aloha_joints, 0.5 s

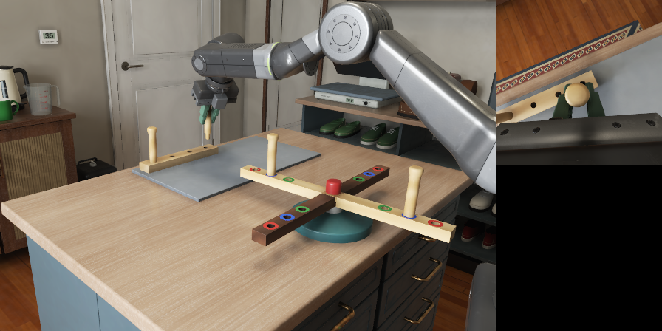R joints 10 67 27 -14 56 -153, 865 -251 118, 45 -28 -85, -54 -84 -1, 18. Torso joints 487. Base. Camera 205 718 397, 45 -83 -33, -87 -49 3
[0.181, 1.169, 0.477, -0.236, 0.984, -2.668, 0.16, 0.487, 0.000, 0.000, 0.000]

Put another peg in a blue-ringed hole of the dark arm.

[0.094, 0.874, 1.022, -0.326, 0.767, -2.512, 0.00, 0.487, 0.000, 0.000, 0.000]
